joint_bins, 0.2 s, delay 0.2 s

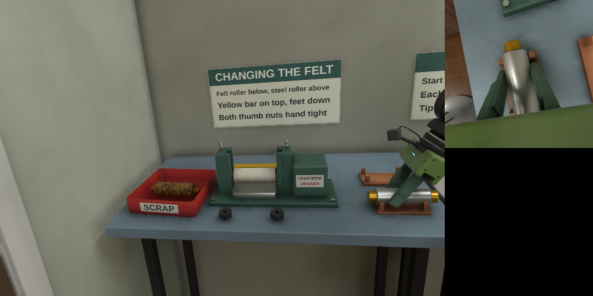R joints 19 44 124 82 32 24, 749 -97 21, 28 47 -84, 86 -51 0, 39. Torso joints 594. Base. Camera 246 452 411, 90 -30 -33, -34 -93 -9

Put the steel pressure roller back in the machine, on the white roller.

126 119 125 111 130 151 53 128 128 128 128
